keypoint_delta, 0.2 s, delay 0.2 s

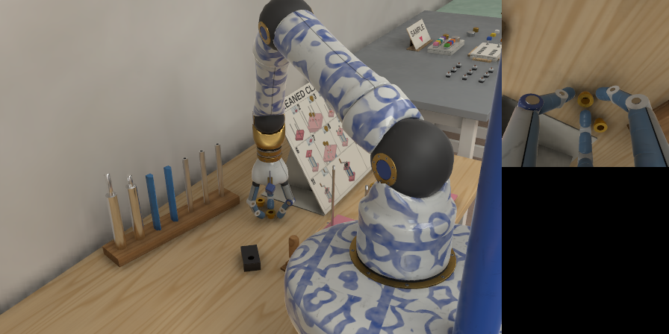R 12 764 1157, -1 100 0, -86 -1 52, 36, tips 0 -26 146, 22 13 146, -23 13 147. Base. Camera 785, -2 48 87, 100 5 0

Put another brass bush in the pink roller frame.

R500500500492500505508500495t500506500i496498500m504497500 B500500500
